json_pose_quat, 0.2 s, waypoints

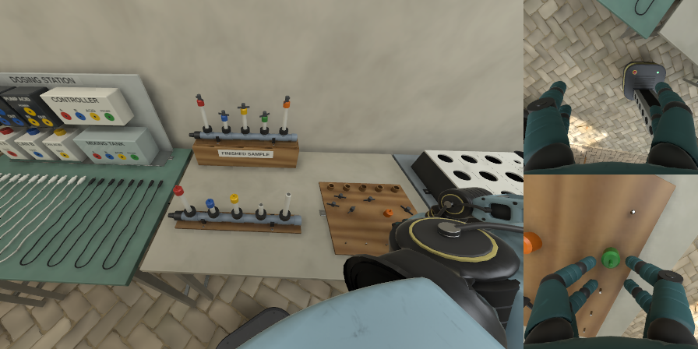R 93 -545 834, 0 1 -100, -98 20 0, 37, tips 19 -26 131, 19 27 131, -19 27 131, -19 -27 131. L 327 375 1069, 0 0 -100, 0 -100 0, 112, tips 19 66 131, 19 -66 131, -19 -66 131, -19 66 131. Base. Head -29 47. Camera 120 -40 1388, 60 -33 -73, -49 -87 0
{"right": {"position": [0.093, -0.545, 0.834], "rotation": [0.003, -0.633, 0.774, 0.003], "gripper": 0.037, "thumb": [0.019, -0.026, 0.131], "index": [0.019, 0.027, 0.131], "middle": [-0.019, 0.027, 0.131], "ring": [-0.019, -0.027, 0.131]}, "left": {"position": [0.327, 0.375, 1.069], "rotation": [0.000, -1.000, 0.000, 0.000], "gripper": 0.112, "thumb": [0.019, 0.066, 0.131], "index": [0.019, -0.066, 0.131], "middle": [-0.019, -0.066, 0.131], "ring": [-0.019, 0.066, 0.131]}, "base": [0.000, 0.000, 0.000], "head": [-0.513, 0.818]}

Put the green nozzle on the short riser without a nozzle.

{"right": {"position": [0.093, -0.545, 0.828], "rotation": [0.001, -0.633, 0.774, 0.002], "gripper": 0.038, "thumb": [0.019, -0.027, 0.131]}, "head": [-0.511, 0.818]}
